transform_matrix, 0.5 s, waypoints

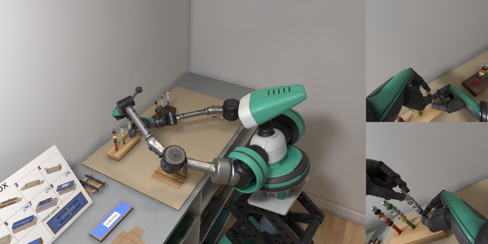R 722 264 77, 17 92 -36, 98 -18 1, 0, tips 15 36 124, 16 55 125, 7 45 63, -10 43 56, -22 42 51. L 722 272 171, 0 -41 -91, -100 -1 1, 1, tips 15 -35 124, 16 -57 126, 7 -45 62, -10 -43 56, -22 -42 51. Base. Camera -314 1120 1092, 51 -63 -58, -78 -63 1
right matrix: 0.057 0.983 0.173 0.722 0.360 -0.182 0.915 0.264 0.931 0.010 -0.364 0.077; gripper: 0.000; thumb: 0.015 0.036 0.124; index: 0.016 0.055 0.125; middle: 0.007 0.045 0.063; ring: -0.010 0.043 0.056; little: -0.022 0.042 0.051
left matrix: 0.012 -1.000 -0.001 0.722 -0.912 -0.010 -0.411 0.272 0.411 0.006 -0.912 0.171; gripper: 0.001; thumb: 0.015 -0.035 0.124; index: 0.016 -0.057 0.126; middle: 0.007 -0.045 0.062; ring: -0.010 -0.043 0.056; little: -0.022 -0.042 0.051
base: 0.000 0.000 0.000

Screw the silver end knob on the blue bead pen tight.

right matrix: 0.056 0.983 0.173 0.722 0.360 -0.182 0.915 0.264 0.931 0.011 -0.365 0.077; thumb: 0.017 0.053 0.118; index: 0.019 0.039 0.118; little: -0.021 0.042 0.051
left matrix: 0.617 -0.743 0.261 0.719 -0.676 -0.670 -0.308 0.271 0.403 0.013 -0.915 0.171; gripper: 0.007; thumb: 0.014 -0.030 0.124; index: 0.015 -0.061 0.126; middle: 0.007 -0.044 0.062; ring: -0.010 -0.042 0.056; little: -0.021 -0.042 0.051
